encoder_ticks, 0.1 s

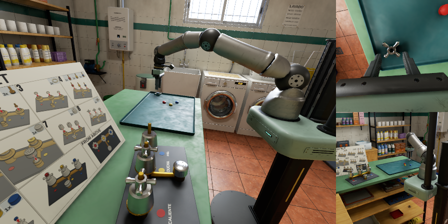R joints 21 67 -38 51 36 72 -37, 604 -412 938, 0 0 -100, 25 97 0, 47. Torso joints 572. Base. Camera 578 654 1210, -5 -92 -39, -100 2 8
2289,2807,1617,2628,2461,2866,1633,47,572,0,0,2048

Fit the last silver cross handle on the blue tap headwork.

2291,2821,1623,2630,2464,2850,1632,47,572,0,0,2048
